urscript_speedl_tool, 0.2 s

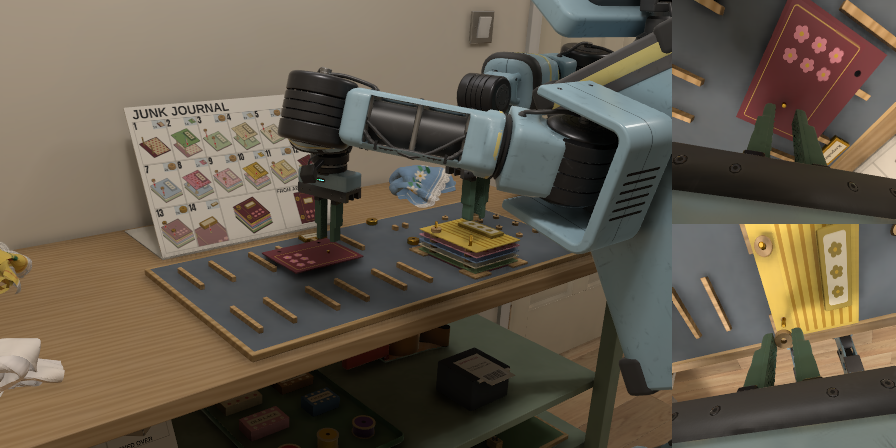R 256 391 1247, 0 100 0, 82 0 58, 19. L -2 449 1279, 1 100 1, -79 0 62, 20. Base. Camera 514, 1 32 95, 100 -3 0

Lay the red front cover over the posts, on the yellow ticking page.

speedl(in_tool([0.001, 0.000, 0.074, 0.00, 0.00, 0.00]), a=5) # right
rq_move(255) # right
speedl(in_tool([0.001, 0.000, 0.046, -0.04, 0.00, 0.04]), a=5) # left
rq_move(208) # left
set_base([0.000, 0.000, 0.00])
